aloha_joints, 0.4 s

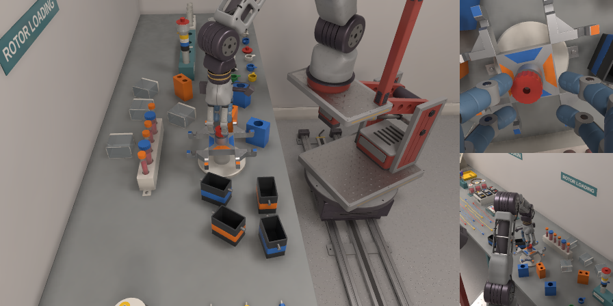R joints -15 28 105 0 48 -39, 811 138 158, 0 0 -100, 59 81 -1, 43, tips 19 -30 147, 18 29 147, -18 28 146, -18 -29 146. Torso joints 376. Base. Camera 1157 858 785, -34 -65 -68, -89 46 0
[-0.263, 0.482, 1.830, -0.004, 0.834, -0.681, 0.34, 0.019, -0.030, 0.147, 0.018, 0.029, 0.147, -0.018, 0.028, 0.146, -0.018, -0.029, 0.146, 0.376, 0.000, 0.000, 0.000]

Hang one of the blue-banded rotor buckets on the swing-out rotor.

[-0.367, 0.601, 1.565, -0.003, 0.981, -0.374, 0.49, 0.019, -0.039, 0.147, 0.018, 0.039, 0.147, -0.018, 0.038, 0.146, -0.018, -0.039, 0.146, 0.376, 0.000, 0.000, 0.000]
